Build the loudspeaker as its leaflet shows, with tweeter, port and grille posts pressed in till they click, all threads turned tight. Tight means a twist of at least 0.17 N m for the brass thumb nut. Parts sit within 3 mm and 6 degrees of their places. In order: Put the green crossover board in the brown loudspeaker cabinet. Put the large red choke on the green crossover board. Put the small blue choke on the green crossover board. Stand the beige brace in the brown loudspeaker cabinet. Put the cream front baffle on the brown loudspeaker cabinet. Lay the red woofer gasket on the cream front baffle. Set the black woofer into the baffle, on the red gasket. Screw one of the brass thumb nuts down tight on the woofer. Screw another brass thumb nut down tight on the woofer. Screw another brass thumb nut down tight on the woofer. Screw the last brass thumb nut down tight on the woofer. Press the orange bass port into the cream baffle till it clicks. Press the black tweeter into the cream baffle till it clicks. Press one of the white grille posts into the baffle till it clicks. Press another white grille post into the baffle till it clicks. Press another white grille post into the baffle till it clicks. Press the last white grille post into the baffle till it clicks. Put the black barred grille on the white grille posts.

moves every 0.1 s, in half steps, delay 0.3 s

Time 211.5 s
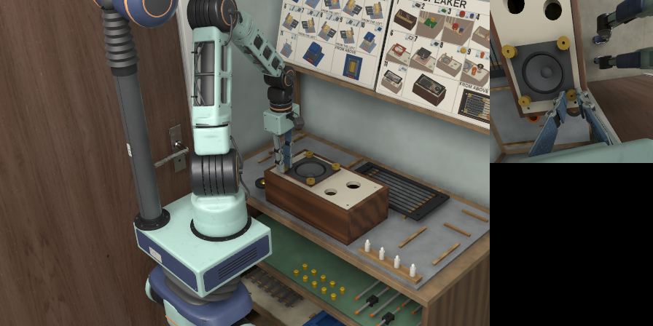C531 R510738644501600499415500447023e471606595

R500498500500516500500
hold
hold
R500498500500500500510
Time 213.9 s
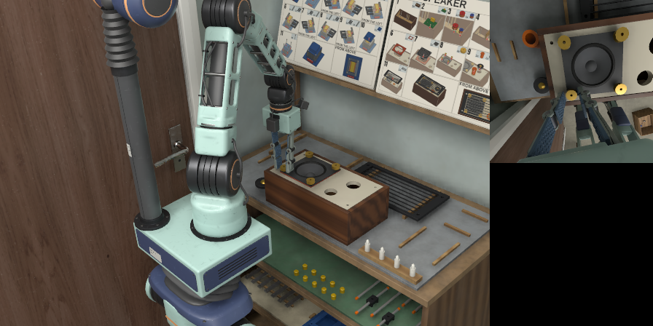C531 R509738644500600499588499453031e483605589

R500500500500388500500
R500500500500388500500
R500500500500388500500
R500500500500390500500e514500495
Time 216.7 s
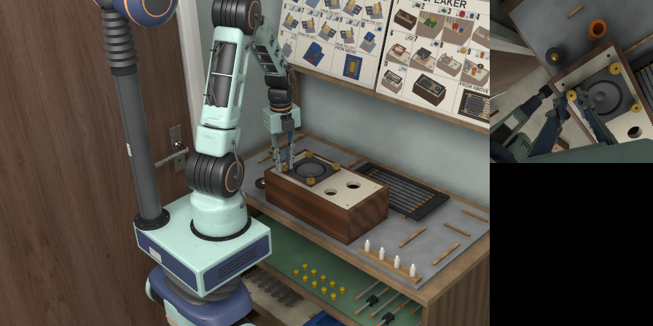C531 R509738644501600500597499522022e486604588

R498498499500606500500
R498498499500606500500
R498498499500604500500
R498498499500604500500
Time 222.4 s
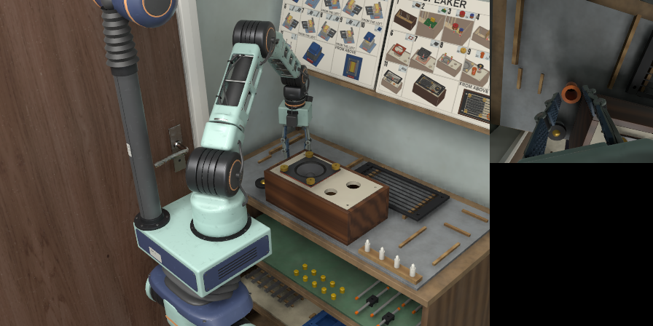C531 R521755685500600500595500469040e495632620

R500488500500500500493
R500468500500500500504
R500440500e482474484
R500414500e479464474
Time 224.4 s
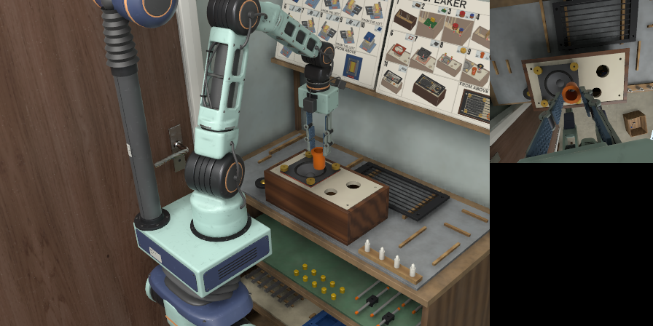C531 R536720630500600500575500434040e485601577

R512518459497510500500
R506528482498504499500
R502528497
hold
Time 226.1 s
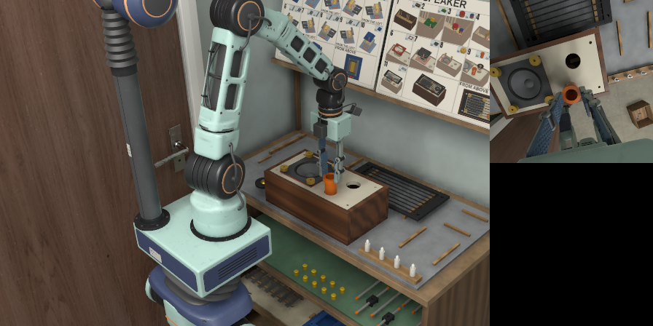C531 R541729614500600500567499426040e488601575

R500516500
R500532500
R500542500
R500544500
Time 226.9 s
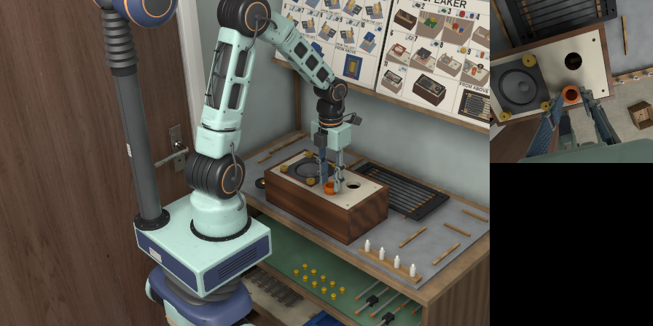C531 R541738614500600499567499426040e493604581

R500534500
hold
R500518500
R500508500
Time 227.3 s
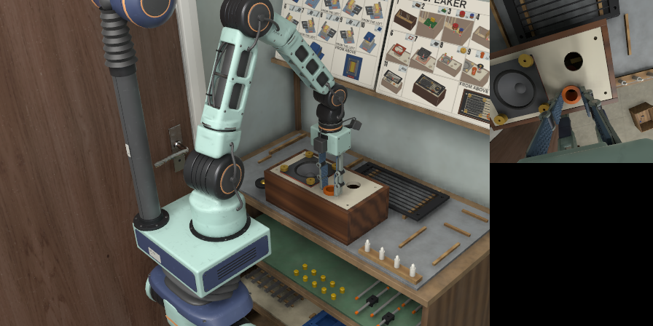C531 R541740614501600500567500426040e494604582

R500498500
R500490500
hold
R501494498
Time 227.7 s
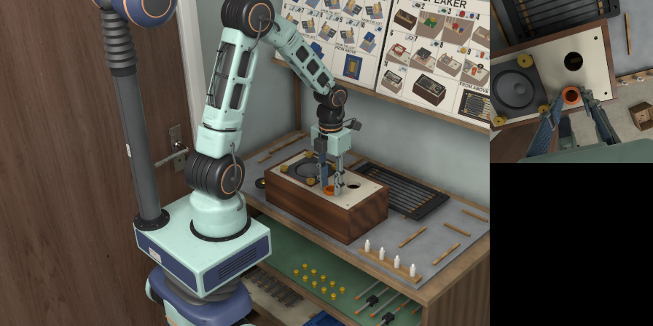C531 R541740614500600499567499426040e493604581

hold
hold
R500502500
R500504500500500500512
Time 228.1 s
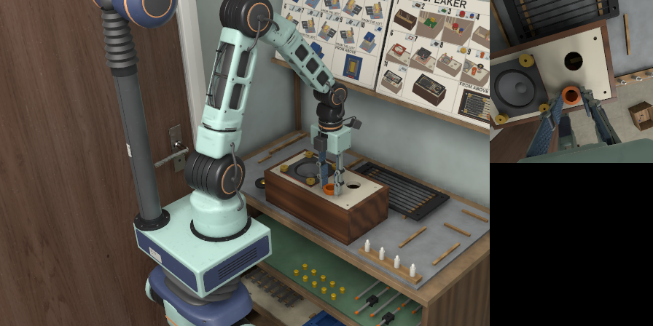C531 R541739614500600500567499426040e493604581

hold
hold
hold
hold
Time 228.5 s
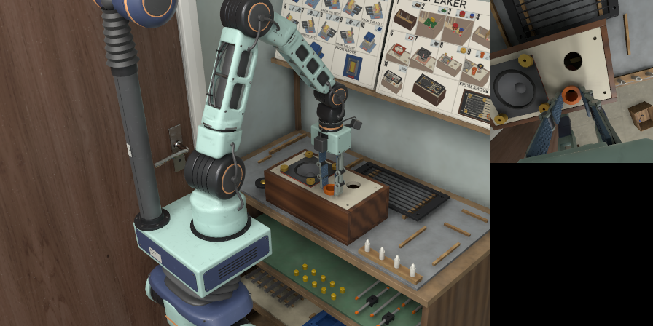C531 R541739614500600499567499426049e493604581

R500492500
R498486499500500500476
R498488499
hold
hold
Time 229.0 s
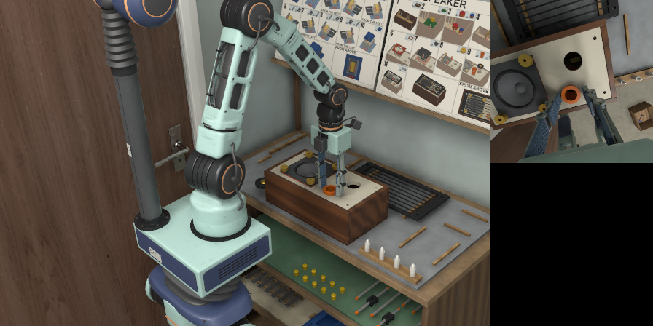C531 R541738614500600500567499426051e492603580

R500502500
R500508500
R500514500
R500516500
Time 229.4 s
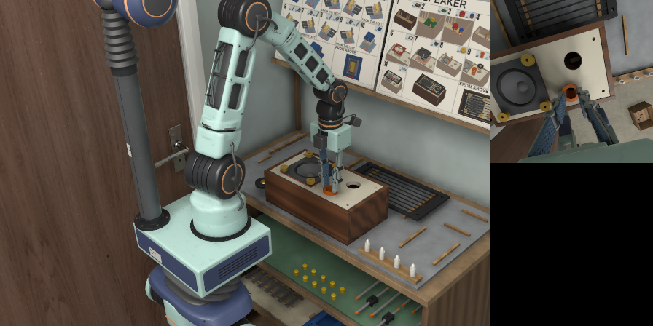C531 R541737614500600500567499426028e492603579

R500522500
R500528500
R500534500
R500534503
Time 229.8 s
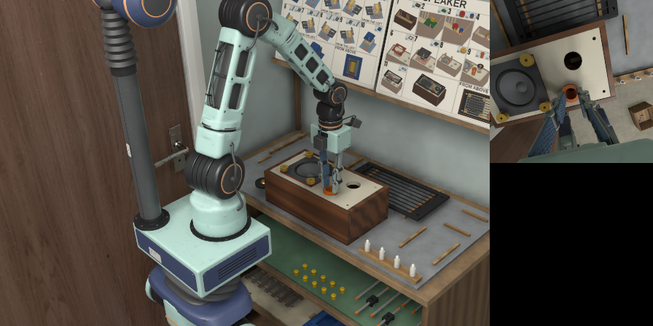C531 R541738614500600500567500426028e492603580

R500532503
R499524502
R499514502
R499504502
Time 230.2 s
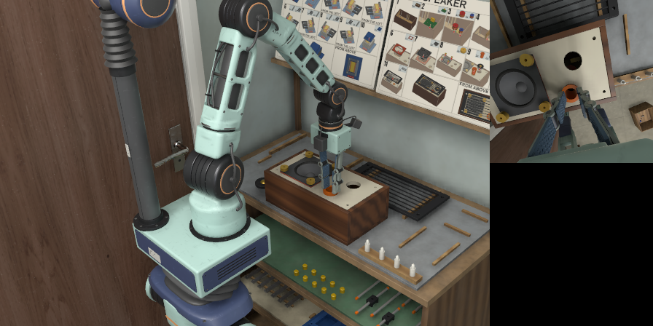C531 R541738614500600500567500426028e493604580

R500496500498500499524
R500494500
hold
hold
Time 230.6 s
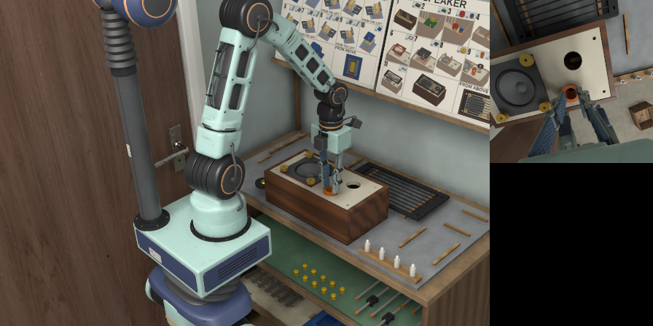C531 R541738614500600499567500426028e492604580

hold
hold
hold
hold
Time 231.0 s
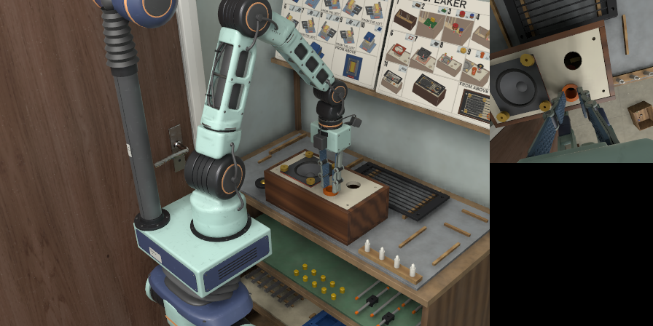C531 R541737614500600499567499426039e492603580

R500502500
R502508501
R502516501
hold
R500504500
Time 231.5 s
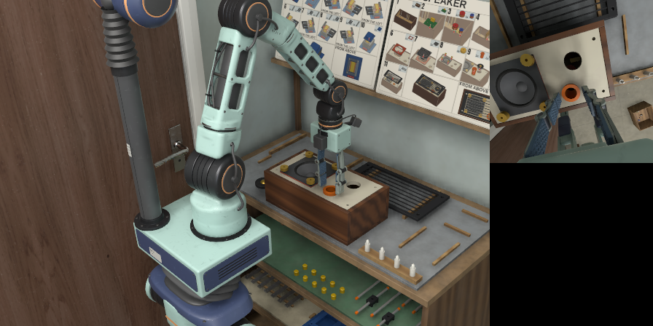C531 R541738614500600499567499426052e492604580

hold
R500500500502500501460
R500500500502500501460
R500500500500500500460
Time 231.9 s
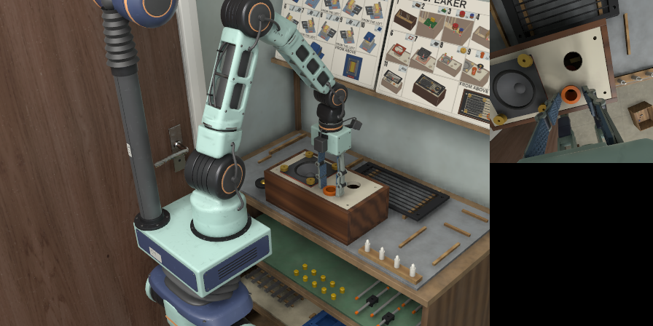C531 R541740614500600499567499426052e493604581

R500500500498500499460
hold
hold
hold
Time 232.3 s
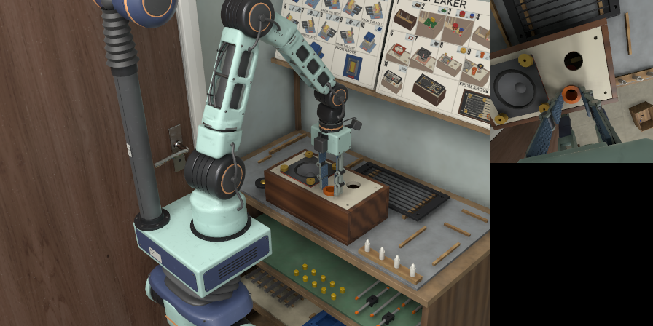C531 R541739614500600500567500426040e493604581

R500496500
R500494500
hold
hold
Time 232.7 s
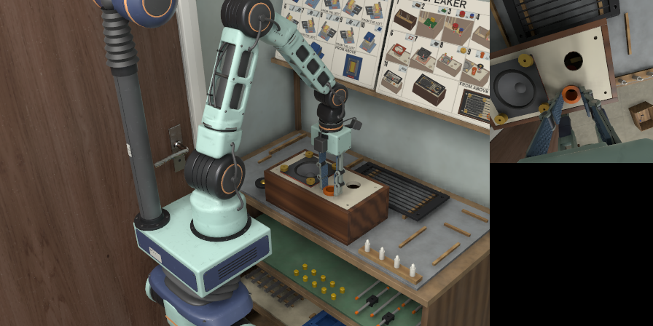C531 R541739614500600500567500426040e493604581

R500494500500500500512
hold
hold
hold
R500490500
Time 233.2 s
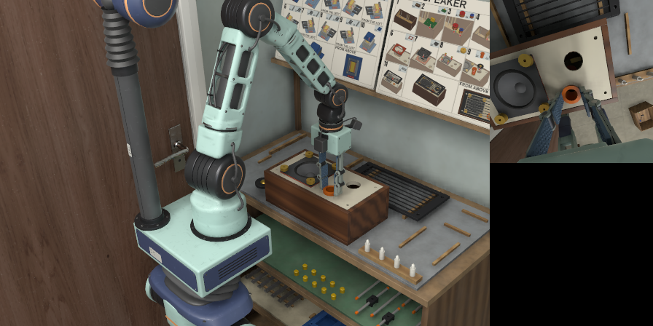C531 R541739614500600500567500426048e493604580

R500470500
R494456505500496500500
R483456515500490500500
R466468534500480500520
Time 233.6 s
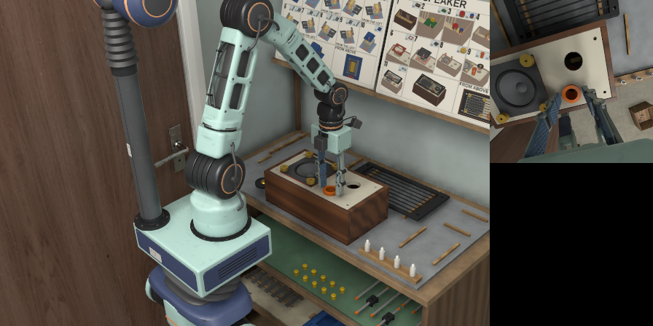C531 R541737614500600500567500426052e491603579

R447486555500466500500
R435498569498458499500
R427500575500456500500
R424500576500454500500
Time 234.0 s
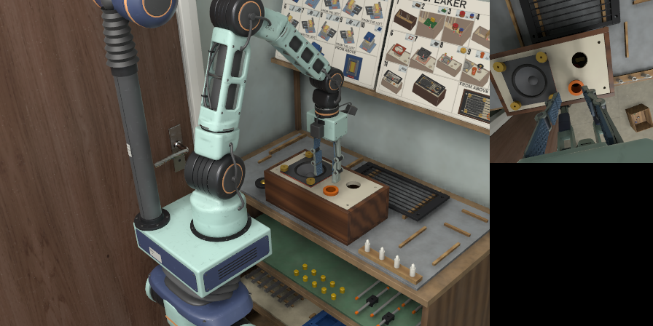C531 R536729619500600500575500434056e486601576

R426502577500454500500
R426502577500454503500
R426500577500454503500
R424504576502452501500e485512539
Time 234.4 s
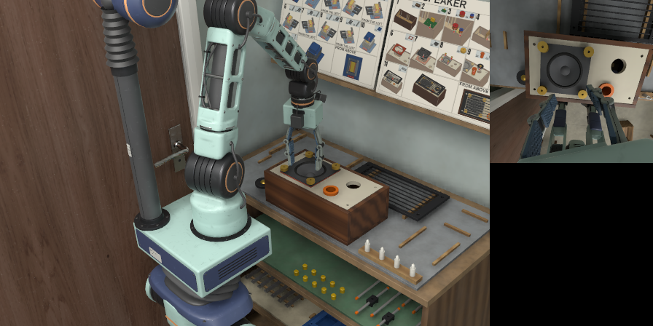C531 R518729638501600499594499467072e483602581

R427510575502454501500
R435528569502460501500
R446554557502466501500
R462576539500476500500
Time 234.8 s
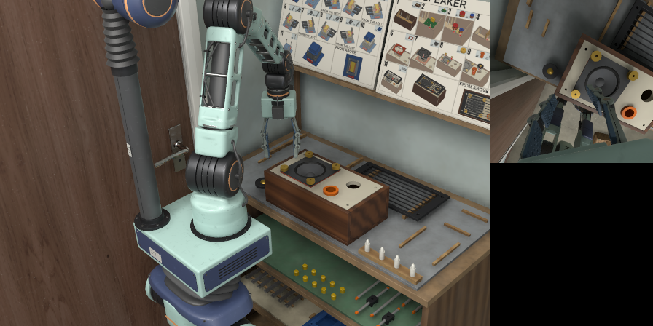C531 R502730654501600499600499501072e481605590

R480588520501486498500
R494582508503494500500
R500564500
R501538498
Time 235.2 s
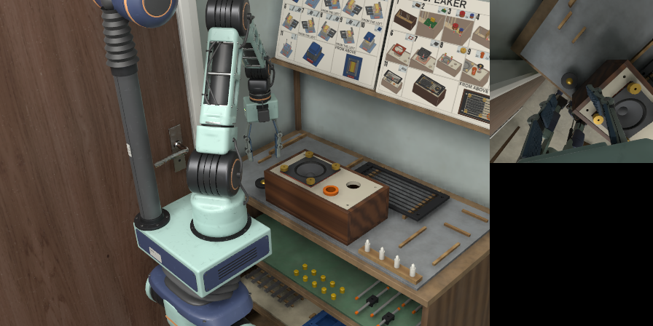C531 R494742663501600498598500520072e482612603

hold
hold
hold
R502516501
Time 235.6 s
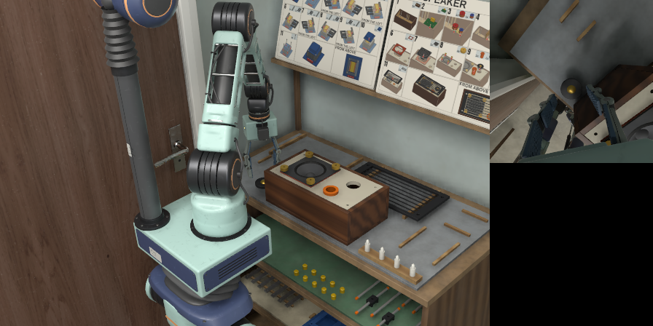C531 R493754663501600500598499521072e484616608

R500532503
R500538503
R502534501500500500477
R501520498
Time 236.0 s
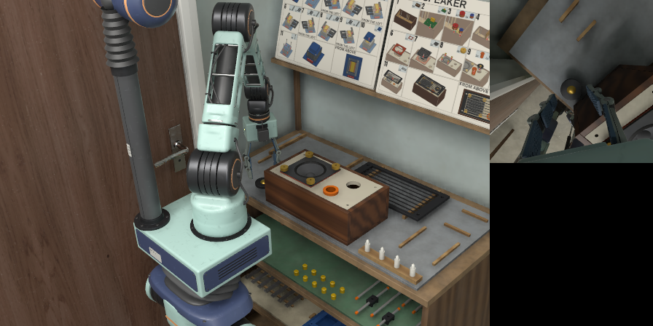C531 R493756663501600500598499521072e484618610

R500506500
hold
hold
hold
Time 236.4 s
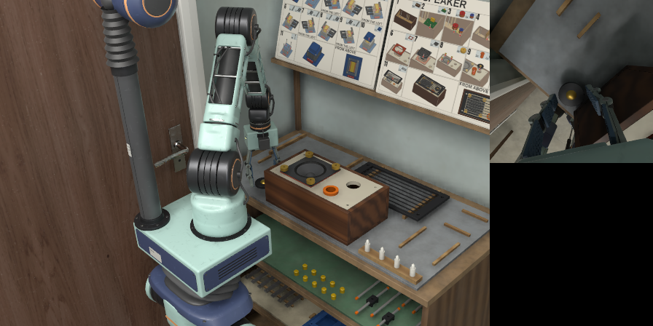C531 R493762663500600500598500521058e485621613

R500496500
R500478500500500500490
R500452500
R500424500
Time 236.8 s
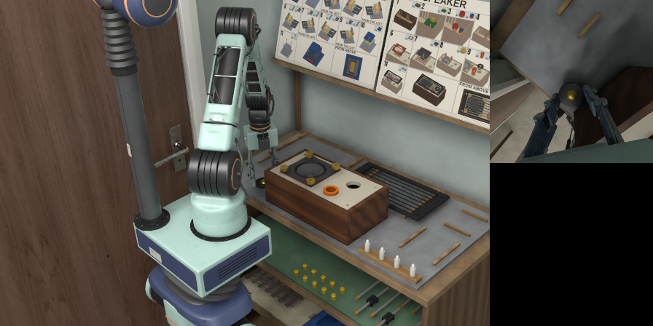C531 R493762663501600500598500521056e485620613

R500402500
R505390496500504500500
R514396488500508500500
R537416475499518502500
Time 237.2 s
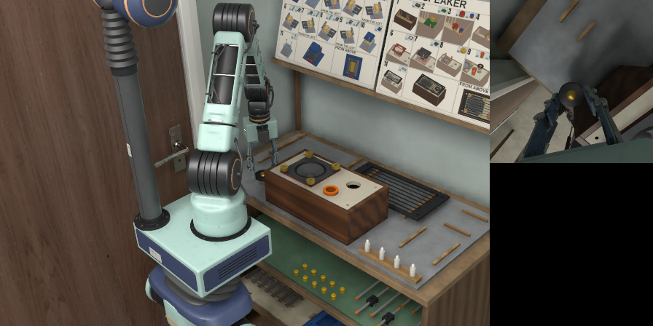C531 R493750664501600500598499521056e483613604

R559438462499528502500
R579466450500536500500
R589488443500540500500
R595498439498544499500
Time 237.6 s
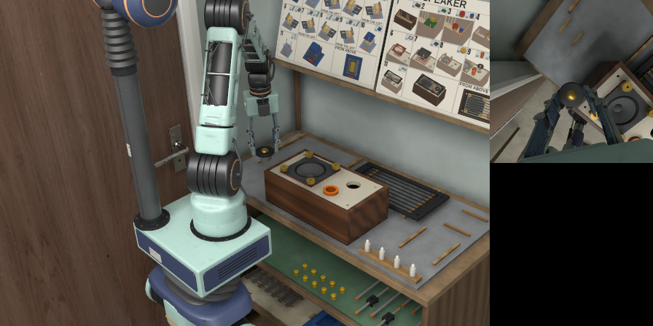C531 R499729660501600500599499511056e482605591

R596500437498544499500
R593500438498544499500
R592500439500544500500
R595500439500544500500
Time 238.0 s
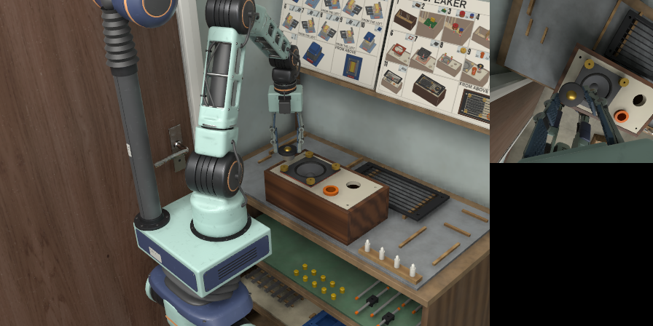C531 R521726646500600500597500476056e485603585

R595500439498542499500
R592500439498542499500
R587502443498540499500
R572504452500534500500
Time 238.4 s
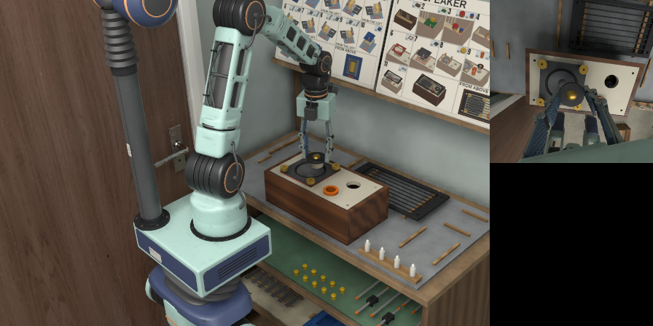C531 R541726633500600500584500446056e491604583

R551510466501524498500
R527522481500514497500
R509530494
R500524500
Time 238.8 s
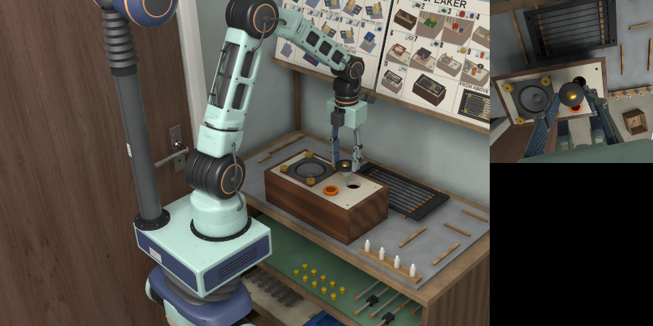C531 R555727623499600500569500428056e497606583

hold
hold
R500498500
R500500500
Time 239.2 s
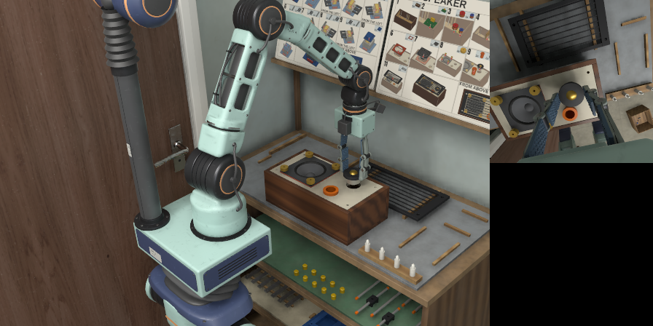C531 R558732622500600500567499425056e499608585

R500508500
R500518500
R502520501
R502516501e505508514
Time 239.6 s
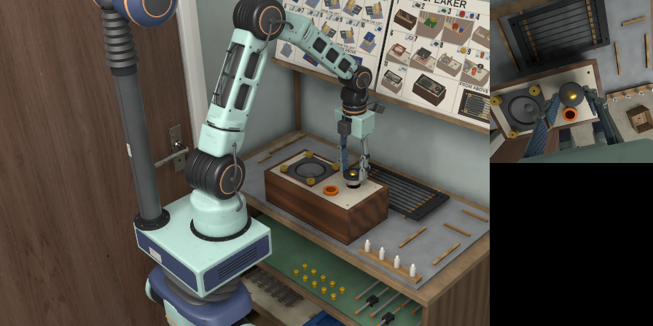C531 R558732622501600500567499425056e500608585

hold
hold
hold
hold
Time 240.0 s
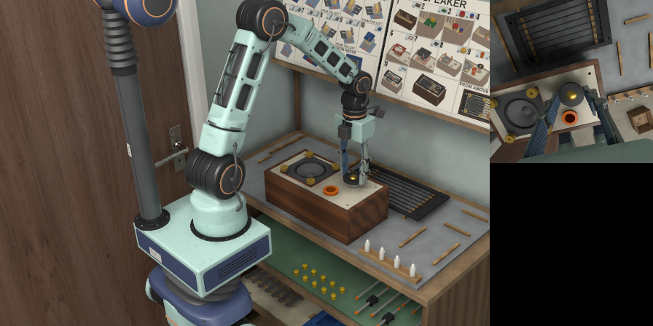C531 R558736622500600500567499425056e501609587

R500514500
R500526500
R500528500
R498524499
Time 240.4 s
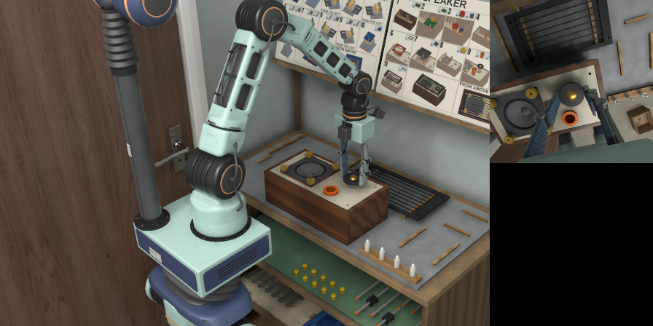C531 R558738622500600500567499426056e501609588

R500524500
R500530500
R500532500499500502500
R500530500
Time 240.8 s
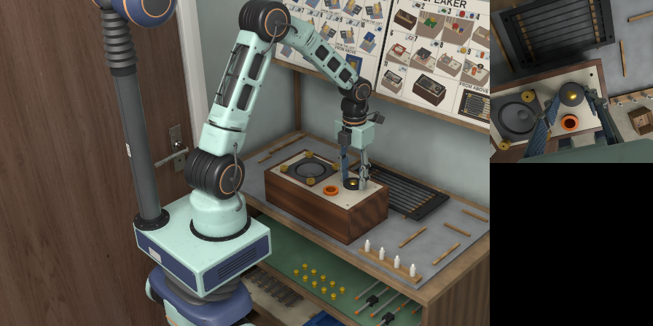C531 R558740622501600500567499426056e503611589

R500522500
R500512500
R500502500
R500494500
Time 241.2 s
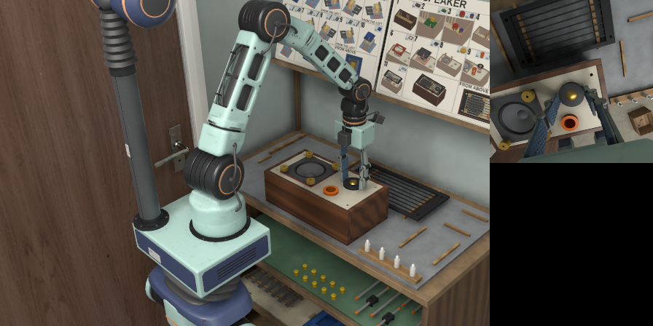C531 R558740622501600500567499426056e503611589

R500492500
hold
hold
R500492500500500500510
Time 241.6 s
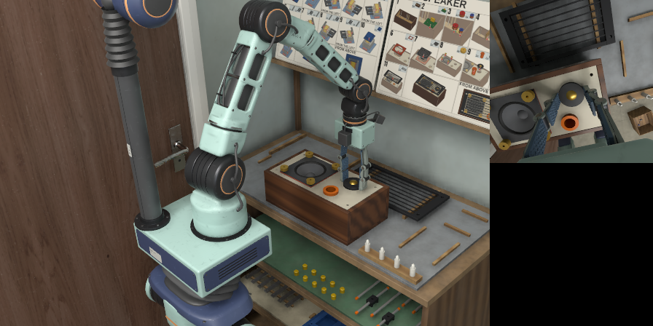C531 R558740622500600499567500426056e502611589

hold
hold
R498502499
R500492497
R499472494
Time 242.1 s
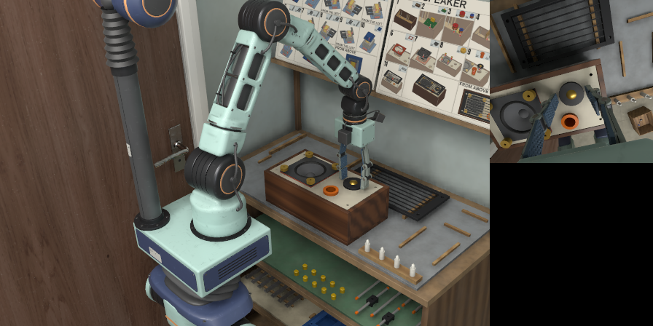C531 R558739622500600500567499426066e502610588

R501462483500504500500
R502470461500510500500
R506482434500516500460
R508492408500520500500
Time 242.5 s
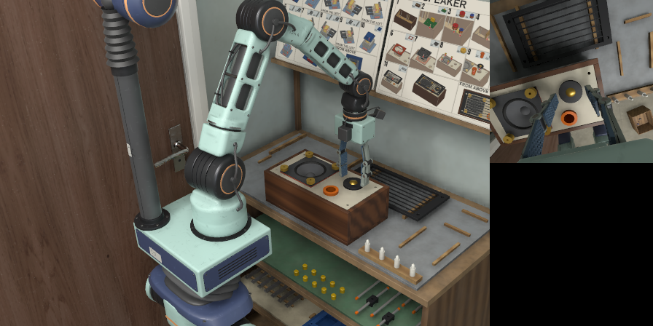C531 R558733619500600500565500424066e500608586

R506500396499522502500
R507504392499524502500
R508516398500524500500
R507536405500522500500
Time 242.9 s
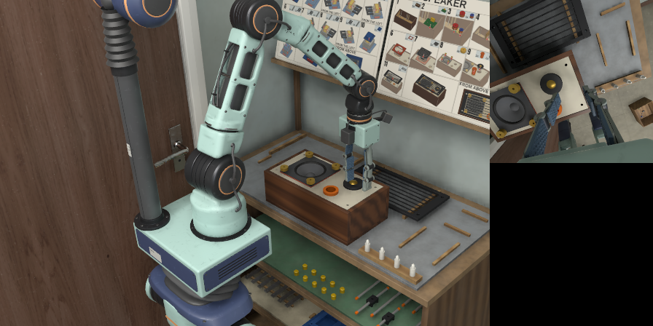C531 R559732599500600500553500415035e497604577

R507558422497518500500
R504578445497514500500
R502580468
R500562487
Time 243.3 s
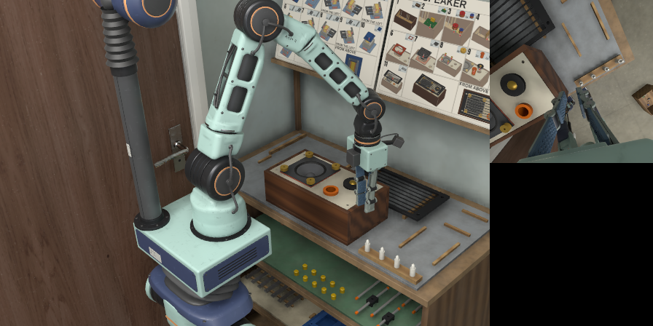C531 R560739582500600500541500409026e502605573

R500536497
R500516500
hold
hold
